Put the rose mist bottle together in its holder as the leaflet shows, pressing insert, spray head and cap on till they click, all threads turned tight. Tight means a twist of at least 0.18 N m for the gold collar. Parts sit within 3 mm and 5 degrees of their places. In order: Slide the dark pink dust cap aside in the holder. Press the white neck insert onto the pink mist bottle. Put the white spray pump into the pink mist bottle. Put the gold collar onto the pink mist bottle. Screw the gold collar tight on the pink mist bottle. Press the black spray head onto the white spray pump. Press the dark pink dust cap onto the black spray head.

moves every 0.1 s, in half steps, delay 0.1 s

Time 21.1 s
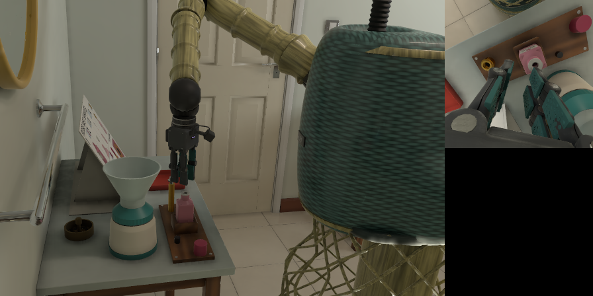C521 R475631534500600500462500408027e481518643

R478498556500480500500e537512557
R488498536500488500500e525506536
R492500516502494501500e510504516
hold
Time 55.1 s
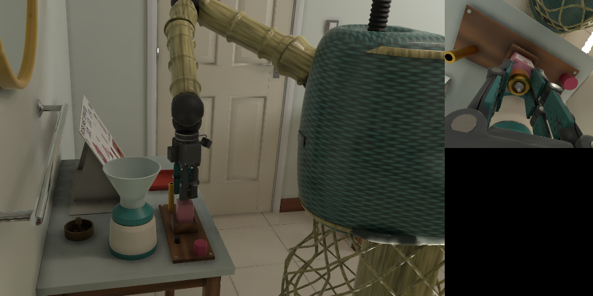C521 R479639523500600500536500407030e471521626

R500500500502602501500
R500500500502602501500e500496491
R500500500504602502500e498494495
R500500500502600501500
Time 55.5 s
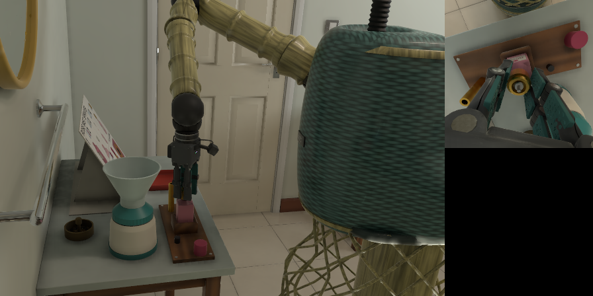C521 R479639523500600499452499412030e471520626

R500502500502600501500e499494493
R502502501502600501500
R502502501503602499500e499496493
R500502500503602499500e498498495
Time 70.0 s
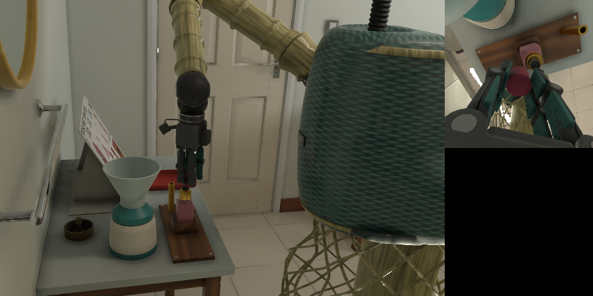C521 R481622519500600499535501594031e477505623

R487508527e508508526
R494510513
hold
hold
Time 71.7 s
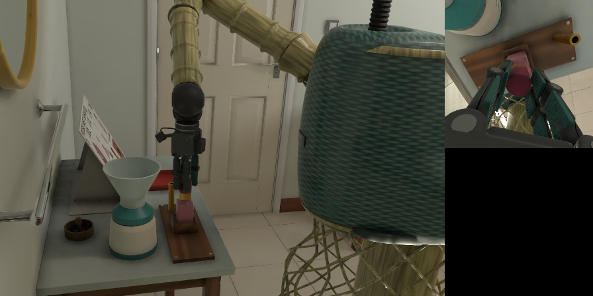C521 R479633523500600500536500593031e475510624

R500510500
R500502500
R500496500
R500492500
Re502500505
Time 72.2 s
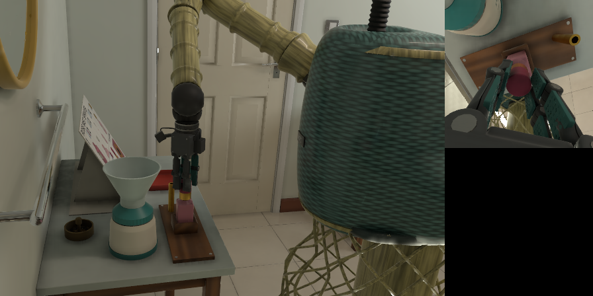C521 R479632523500600500536500593031e475510624

hold
R500498500
hold
hold
R500504500
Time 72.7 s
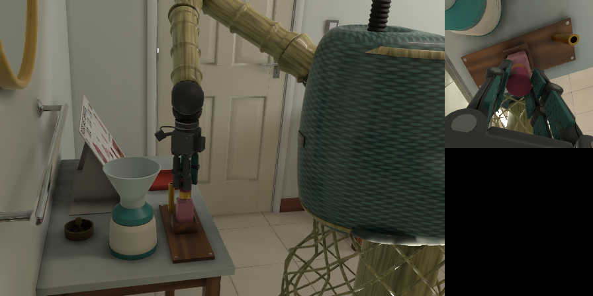C521 R479632523500600500536500593031e475510624

R500508500500500500515
hold
hold
R501500498
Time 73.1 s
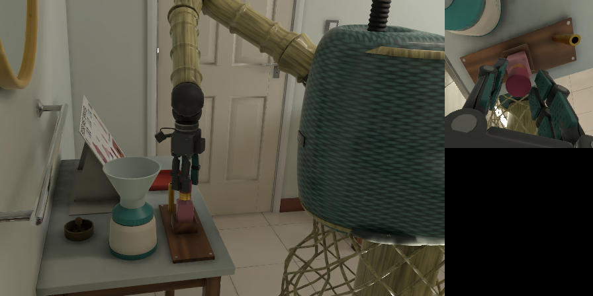C521 R479633523500600500536500593046e475510624

R501498498500500500510
R501484498
R503464499500500500523e515482511
R509438500e525470518
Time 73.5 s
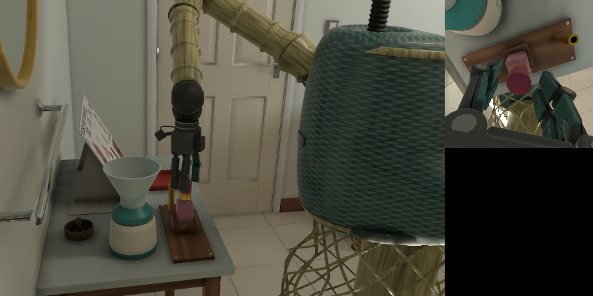C521 R479629523500600500536500593068e477508625

R522424501502500501534e533460520
R545430499e534458513
R567446498501500498523e528462506
R561464497e520472500
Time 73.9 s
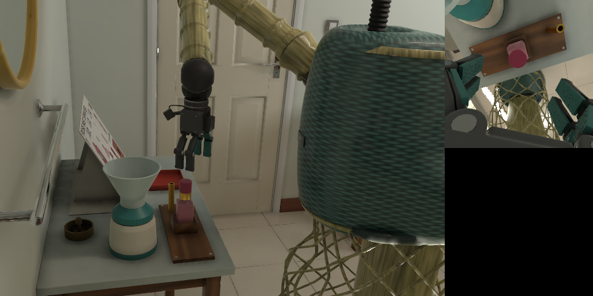C521 R489614523499600500536500593110e484500628

R543478498e512482499
R522492499
hold
hold
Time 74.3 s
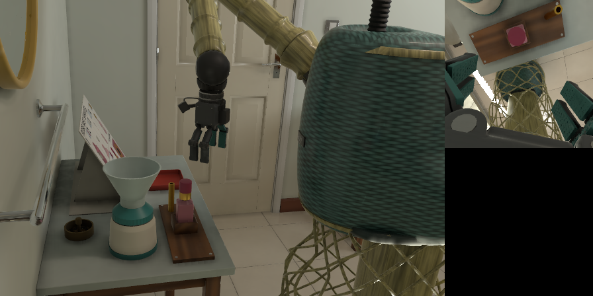C521 R494611523500600500536500593112e485497628

R500500500500500500500
hold
hold
hold
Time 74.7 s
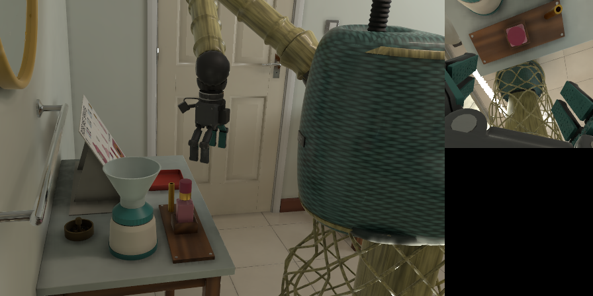C521 R494611523500600500536500593112e485497628

hold
hold
hold
hold
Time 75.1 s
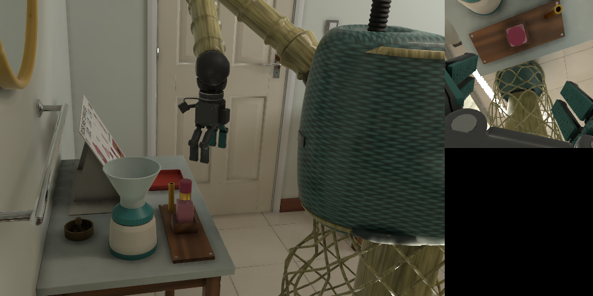C521 R494611523500600500536500593112e485497628

hold
hold
hold
hold
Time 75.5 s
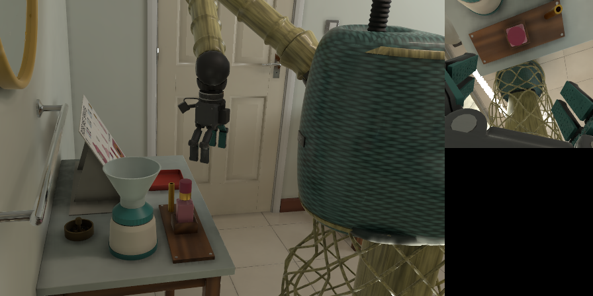C521 R494611523500600500536500593112e485497628

done
